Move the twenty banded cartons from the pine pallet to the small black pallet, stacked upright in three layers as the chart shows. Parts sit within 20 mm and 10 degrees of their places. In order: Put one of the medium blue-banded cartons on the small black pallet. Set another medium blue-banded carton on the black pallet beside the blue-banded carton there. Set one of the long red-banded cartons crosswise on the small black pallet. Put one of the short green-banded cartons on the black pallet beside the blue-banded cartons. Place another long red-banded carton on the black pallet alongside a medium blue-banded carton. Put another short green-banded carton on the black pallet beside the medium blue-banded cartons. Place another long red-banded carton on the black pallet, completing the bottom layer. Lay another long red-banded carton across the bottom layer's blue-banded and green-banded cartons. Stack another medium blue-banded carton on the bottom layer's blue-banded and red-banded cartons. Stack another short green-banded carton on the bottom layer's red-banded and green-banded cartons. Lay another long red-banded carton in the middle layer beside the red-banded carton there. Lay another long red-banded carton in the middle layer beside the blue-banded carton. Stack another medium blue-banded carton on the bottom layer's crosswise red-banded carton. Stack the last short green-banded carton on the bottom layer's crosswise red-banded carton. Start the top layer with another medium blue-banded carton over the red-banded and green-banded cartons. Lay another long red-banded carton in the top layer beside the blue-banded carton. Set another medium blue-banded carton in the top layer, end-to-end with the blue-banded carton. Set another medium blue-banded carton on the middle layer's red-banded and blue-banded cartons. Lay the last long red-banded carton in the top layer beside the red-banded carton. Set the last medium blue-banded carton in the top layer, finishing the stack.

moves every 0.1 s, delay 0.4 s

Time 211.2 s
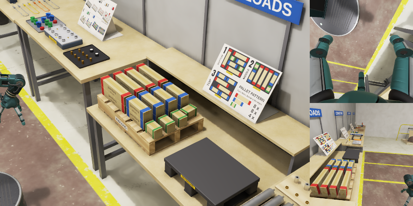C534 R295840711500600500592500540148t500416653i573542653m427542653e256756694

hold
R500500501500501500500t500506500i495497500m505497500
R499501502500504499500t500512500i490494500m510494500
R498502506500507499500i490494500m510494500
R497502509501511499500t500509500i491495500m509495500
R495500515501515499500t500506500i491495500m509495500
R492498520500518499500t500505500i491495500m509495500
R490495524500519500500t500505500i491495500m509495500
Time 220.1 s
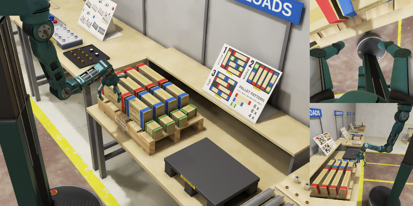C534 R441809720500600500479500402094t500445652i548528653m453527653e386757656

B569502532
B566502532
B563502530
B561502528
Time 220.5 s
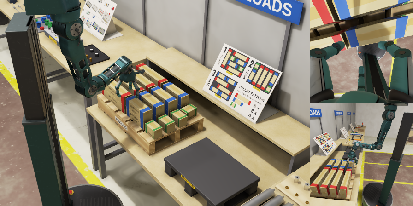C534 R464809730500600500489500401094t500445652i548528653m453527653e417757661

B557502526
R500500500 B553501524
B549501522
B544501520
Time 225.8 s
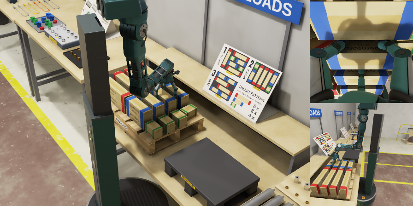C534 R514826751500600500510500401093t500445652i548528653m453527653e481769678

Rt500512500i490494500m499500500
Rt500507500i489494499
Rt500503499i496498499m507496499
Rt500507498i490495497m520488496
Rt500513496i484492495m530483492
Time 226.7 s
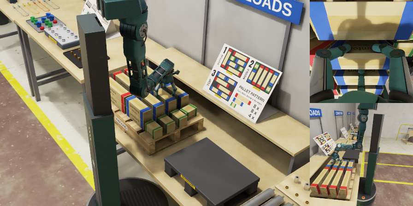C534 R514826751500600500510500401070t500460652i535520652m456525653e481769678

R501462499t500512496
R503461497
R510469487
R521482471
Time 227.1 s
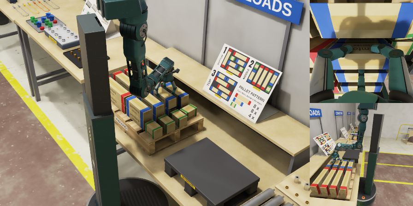C534 R514822751500600500510500401063t500465651i530517651m456525653e481769678

R529494458499501501500
R532502453
R531506452500502500500
R530509451
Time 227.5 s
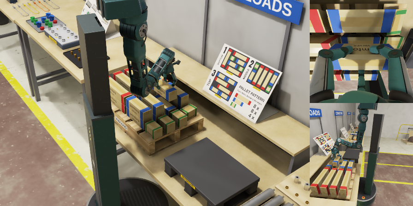C534 R516807749500600501510501401061t500467651i528516651m456526653e482769679

R528510451499502499500
R527511451
R525512450499501500500
R523513448
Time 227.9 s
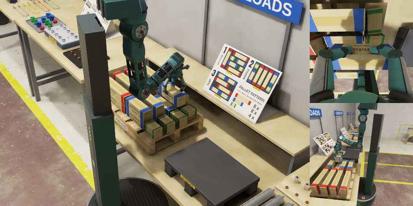C534 R528807731500600501509501400061t500467651i528516650m456526653e481769674

R521514448
R519514448
R518515447
R518514447
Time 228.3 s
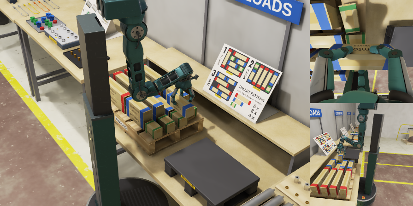C534 R539811710500600501507501400061t500467651i528516650m455526653e480770672

R517515447
R517514446
R516514445
R516513446
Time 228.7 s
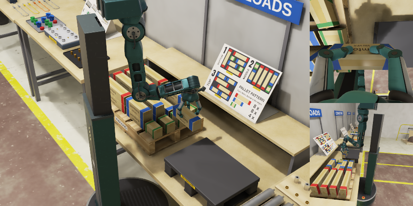C534 R547817689500600501507501400061t500467651i528516650m455526653e483769671

R515513445
R514512445
R513511445499499500500
R512511447499498500500
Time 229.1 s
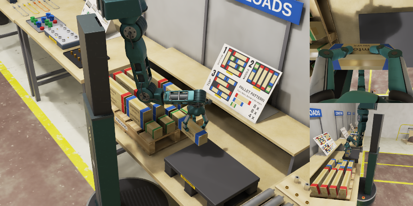C534 R554823666500600501507501400061t500467651i528516650m455526653e491768666

R509511452498498501500
R507511459498498501500
R505510470
R503508481499499501500
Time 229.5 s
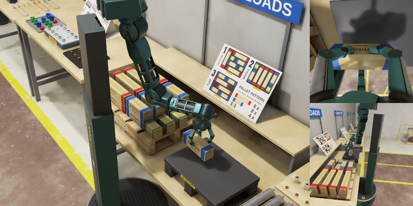C534 R560829644500600501507501400061t500467651i528516650m455526653e503764656

R501505491
R501501496
hold
R500499500499500500500
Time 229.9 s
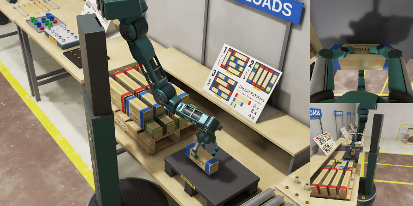C534 R563834626499600500510500400061t500467651i528516650m455526653e513757645

hold
hold
R501503501
R501507502500500501500
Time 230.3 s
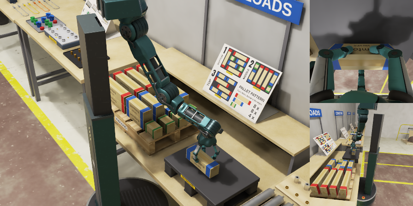C534 R563836624499600500510500401061t500467651i528516650m455526653e515755643

R501511502
R501512501
R500511501
R500506500
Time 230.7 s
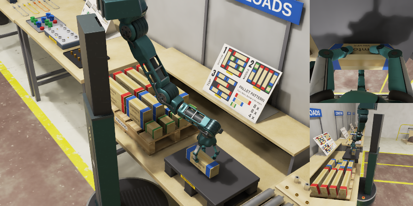C534 R563836624499600499510499401061t500467651i528516650m455526653e515755643

R500503500
hold
hold
hold
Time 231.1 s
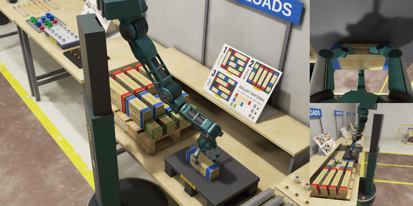C534 R563841624498600499510499401061t500467651i528516650m455526653e519752641

Rt500490500i507504500m500500501
Rt500488500i506504499
Rt500488500m501500500
Rt500492501i507504500
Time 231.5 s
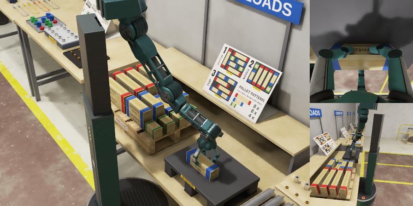C534 R563841624498600499510499401061t500468650i528516650m455526653e520752640

Rt500502500i508505500
R500500501t500506500i505503501m501499500
Ri501501501
Rt500504500
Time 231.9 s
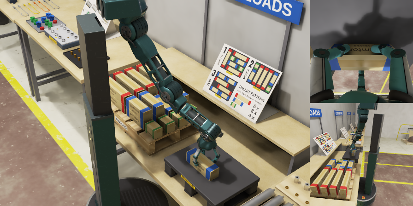C534 R563842624498600499510499401073t500457650i533519649m453527653e520752641

Rm501500500
hold
hold
R500498500
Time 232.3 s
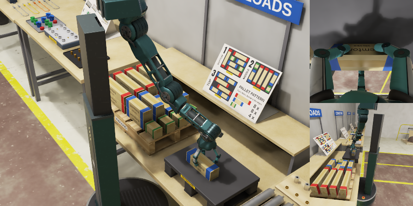C534 R563842624498600499510499401075t500461651i539522650m453527653e519752641

R500491500e500492500
R500483500m501500500e500483500
R500478500e500477500
R499480500e501477499
R499485500t500499501e501483499
R500493500t500497501i499500501
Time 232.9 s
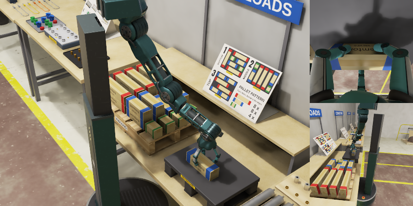C534 R563841625498600499511499401074t500462651i538522650m453527653e519751641

Rt500497501i499500502
Rt500497501
hold
hold
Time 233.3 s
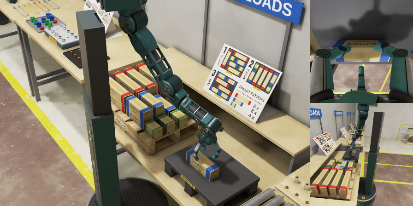C534 R563832624498600499510499401074t500462651i538522650m453527653e519742641

R501499502500497500500
R502498505500494500500
R505497510500490499500
R507496516500487499500
R510494523501483500500
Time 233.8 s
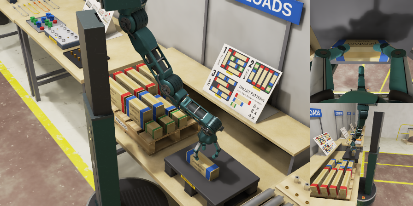C534 R563832624498600499510499401076t500458652i537521652m453527653e519742641

R513492528501481500500
R515490533501480500500
R516490536501480500500
R516490537501480500500
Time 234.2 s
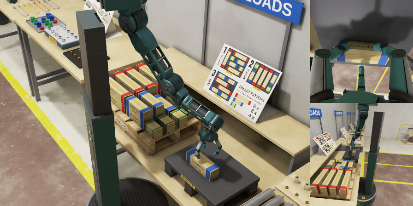C534 R565831628499600499523499403076t500458652i537521652m453527653e520742643

R516489539501480500500
R515488540501480500500
R515488541501480500500
R514488541500481500500
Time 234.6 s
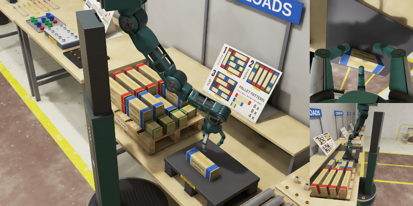C534 R571827641499600500550500413076t500458652i537521652m453527653e526741650

R514487542500480499500
R512486542501480499500
R511486542501480499500
R510486542500481499500
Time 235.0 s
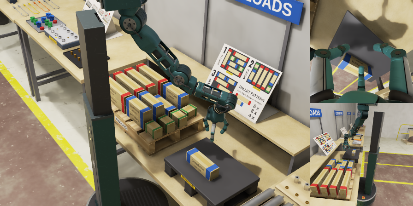C534 R578823658499600500572501431076t500458652i537521652m453527653e532738658

R507487542500481499500
R505488542501480499500
R502490541501480499500
R500493540501480498500
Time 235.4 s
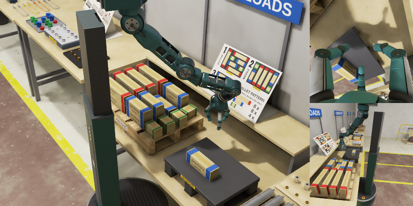C534 R583817675501600501589500454076t500458652i537521652m453527653e538734669

R496496539500480498500
R493498538500480498500
R491499536500480498500
R489500535500480499500
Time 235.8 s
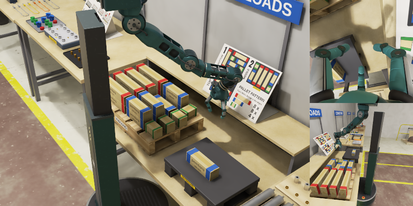C534 R586812692502600501598498481076t500458652i537521652m453527653e541729680

R487500534499481499500
R485499534499481499500
R484500534500480499500
R482500533500480500500
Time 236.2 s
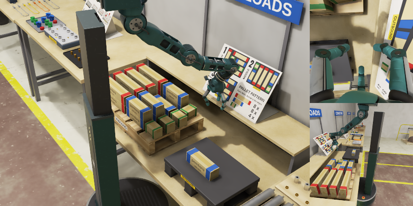C534 R583811708504600502599495510076t500458652i537521652m453527653e540728691

R481500533500480500500
R479500532500480500500
R478500531499480500500
R476500530499480500500
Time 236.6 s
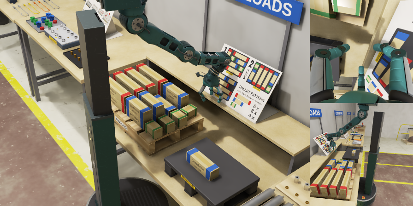C534 R578811723505600502592494538076t500458652i537521652m453527653e536728700

R474500529499480501500
R473501527499481501500
R473501526499481501500
R474500525499480500500
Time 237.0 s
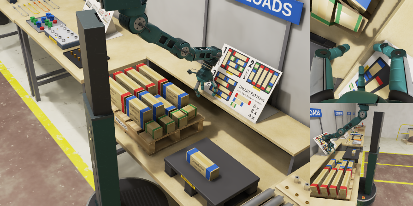C534 R569811736504600503578495563076t500458652i537521652m453527653e531728710

R475499524499480500500
R474499522499480500500
R473499521499480501500
R472500518498480502500
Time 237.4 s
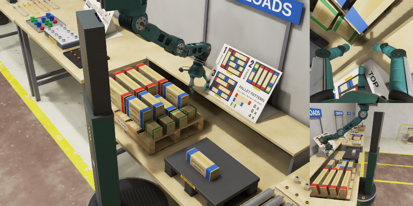C534 R558812748503600502557497582076t500458652i537521652m453527653e524728718

R471501515497481502500
R470505509497481502500
R469509504497482503500
R472510499497484503500
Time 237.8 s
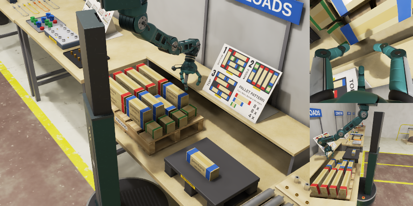C534 R548811757502600501531498595076t500458652i537521652m453527653e516729724

R477509496498487503500
R484507495499491502500
R490505497499494501500
R496502498
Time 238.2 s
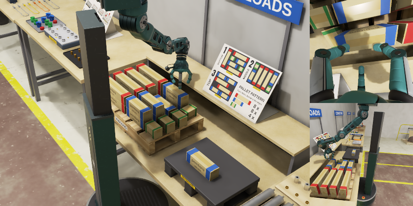C534 R535813761498600497504503600076t500458652i537521652m453527653e508731727

hold
R500500500
hold
R500500500501500500500t500494500i505503500m505497499
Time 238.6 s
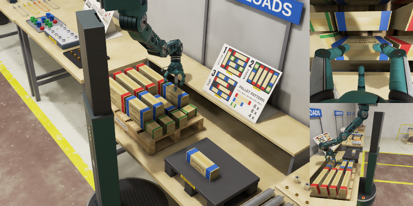C534 R528816760496600494490505599076t500458652i537521652m453527653e502735725

R500503500502500499500t500488500i510506500m500500499
R499507499504500498500t500485500i513507500m496502500
R499515498504500497500
R499520498504500497500
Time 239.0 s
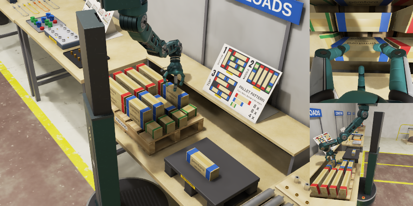C534 R527816760496600494489506599076t500458652i537521652m453527653e502735725

R500518499m498501500
R500513500
hold
R500502500
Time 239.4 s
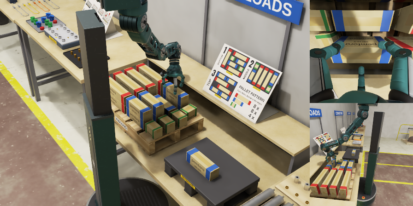C534 R527821759499600499489501599096t500443652i549528652m451528653e500739722

hold
hold
Rt500503500i497498500m502499500
Rt500509500i492496500m507496500
